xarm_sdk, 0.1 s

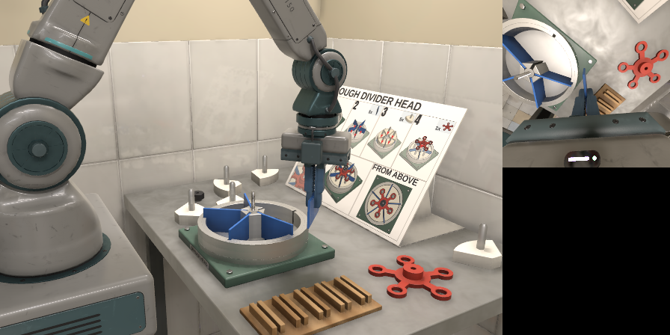R 493 -11 952, 0 0 -100, 68 -73 0, 3. Base. Camera 23 -659 1257, 45 84 -30, 88 -47 0
arm.set_servo_cartesian([493.3, -10.6, 952.2, -179.8, -0.2, 43.2])
arm.set_gripper_position(21)
base.move(0.0, 0.0, 0.0)

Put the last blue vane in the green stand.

arm.set_servo_cartesian([493.5, 16.5, 957.5, -179.8, -0.1, 33.9])
arm.set_gripper_position(0)
